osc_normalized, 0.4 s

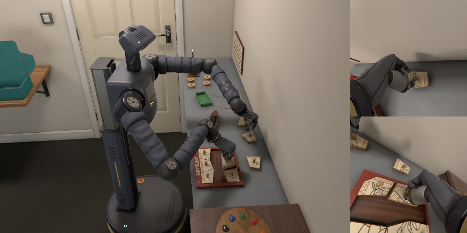R 524 -135 845, 5 -1 -100, 99 -9 5, 0, tips 15 36 125, 16 58 126, 6 45 63, -10 43 56, -22 42 51. L 640 105 853, 0 0 -100, -70 -71 0, 13, tips 16 -27 124, 15 -67 125, 6 -44 74, -10 -40 66, -21 -39 60. Base. Camera 527 -1388 1976, -17 80 -57, 98 17 -5

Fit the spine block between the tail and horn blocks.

[0.000, 0.015, -0.029, 0.001, 0.031, -0.085, 1.00, 0.000, 0.000, 0.000, 0.000, 0.000, 0.000, 0.000, 0.000, 0.000, 0.000, 0.000, 0.000, 0.000, 0.000, 0.000, -0.007, 0.003, -0.091, 0.000, 0.000, 0.000, 0.75, -0.001, -0.007, 0.000, 0.001, 0.006, 0.000, 0.000, 0.000, 0.000, 0.000, 0.000, 0.000, 0.000, 0.000, 0.000, 0.000, 0.000, 0.000]
